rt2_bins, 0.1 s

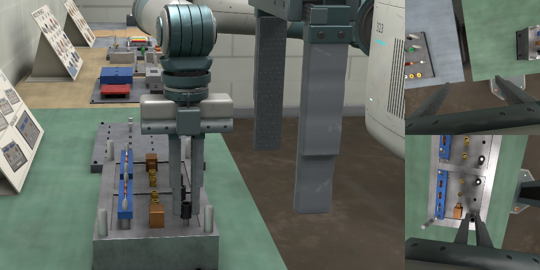R 491 133 78, 0 0 -100, -100 1 0, 16. L 446 504 278, 0 0 -100, 0 -100 0, 128. Base. Camera 570 937 435, -12 -95 -29, -99 12 1

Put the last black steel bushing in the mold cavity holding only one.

0 128 128 126 128 128 128 255 128 128 128 128 128 128 0 128 128 128
